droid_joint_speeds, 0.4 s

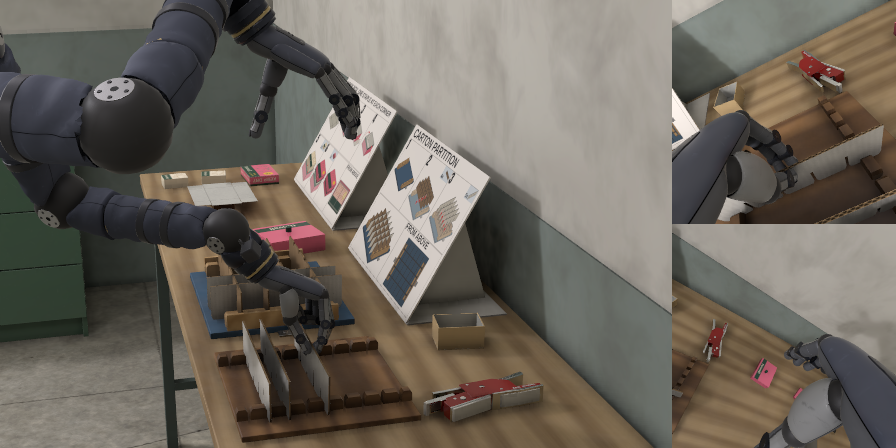R joints 87 27 -66 104 -123 101 -113, 558 -69 463, 0 0 -100, 100 0 0, 96, tips 15 -12 123, 21 106 124, 4 106 125, -13 107 122, -28 104 102. L joints 17 23 -34 89 8 -52 53, 573 151 62, 11 -25 -96, -98 -19 -6, 0, tips 15 -41 124, 23 -54 125, 6 -54 125, -10 -40 63, -21 -40 58. Torso joints 854. Base. Camera 509 -1454 789, 6 95 -31, 100 -7 -1

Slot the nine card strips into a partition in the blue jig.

[0.00, 0.00, 0.00, 0.00, 0.00, 0.00, 0.00, 0.00, 0.000, 0.000, 0.000, 0.000, 0.000, 0.000, 0.000, 0.000, 0.000, 0.000, 0.000, 0.000, 0.000, 0.000, 0.000, 0.05, 0.06, 0.05, 0.28, 0.10, -0.29, -0.03, 1.00, 0.000, 0.000, 0.000, 0.000, 0.000, 0.000, 0.001, 0.003, -0.002, 0.000, 0.001, -0.011, 0.000, 0.001, -0.007, 0.000, 0.000, 0.000, 0.000]
